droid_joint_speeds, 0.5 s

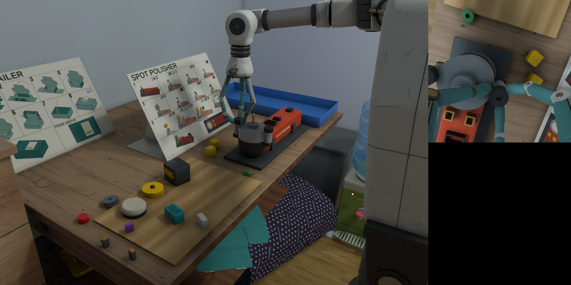R joints 92 66 -98 81 -89 81 -154, 552 -429 873, 0 0 -100, 98 -21 0, 26, tips 0 -20 199, 15 8 200, -17 10 200. Torso joints 338. Base. Camera -3 468 1297, 53 -73 -44, -81 -59 0

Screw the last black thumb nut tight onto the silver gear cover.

[0.01, 0.01, -0.02, 0.00, 0.01, -0.01, 1.98, 0.95, 0.000, 0.021, -0.007, -0.025, -0.013, -0.011, 0.026, -0.015, -0.011, 0.002, 0.000, 0.000, 0.000]
